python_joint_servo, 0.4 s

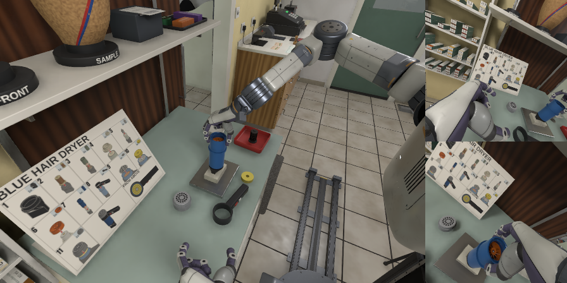R joints 101 33 -113 103 57 -57 78, 600 -97 191, 0 1 -100, 99 11 0, 52, tips 15 12 124, 24 79 126, 6 79 125, -10 43 56, -22 42 51. L joints -46 70 28 131 65 -19 73, 449 276 233, 30 -81 -50, -94 -35 0, 52, tips 15 -1 124, 15 -92 125, 6 -43 75, -10 -40 66, -22 -39 59. Torso joints 801. Base. Camera 364 458 688, 32 -70 -64, -90 -44 3
right.servo_j([1.757, 0.577, -1.980, 1.796, 0.988, -1.001, 1.369])
right.gripper.move(0.052)
right.move_thumb(0.015, 0.012, 0.124)
right.move_index(0.024, 0.079, 0.126)
right.move_middle(0.006, 0.079, 0.125)
right.move_ring(-0.010, 0.043, 0.056)
right.move_little(-0.022, 0.042, 0.051)
left.servo_j([-0.796, 1.215, 0.490, 2.284, 1.132, -0.326, 1.273])
left.gripper.move(0.052)
left.move_thumb(0.015, -0.001, 0.124)
left.move_index(0.015, -0.092, 0.125)
left.move_middle(0.006, -0.043, 0.075)
left.move_ring(-0.010, -0.040, 0.066)
left.move_little(-0.022, -0.039, 0.059)
torso.move(0.801)
base.move(0.000, 0.000, 0.000)

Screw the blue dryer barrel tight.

right.servo_j([1.699, 0.320, -1.915, 1.595, 1.122, -1.590, 2.131])
right.gripper.move(0.035)
right.move_thumb(0.019, 0.052, 0.113)
right.move_index(0.022, 0.058, 0.122)
right.move_middle(0.006, 0.059, 0.119)
left.servo_j([-0.791, 1.214, 0.482, 2.283, 1.126, -0.324, 1.276])
left.move_middle(0.006, -0.043, 0.074)
left.move_ring(-0.010, -0.041, 0.065)
left.move_little(-0.021, -0.039, 0.060)
torso.move(0.802)
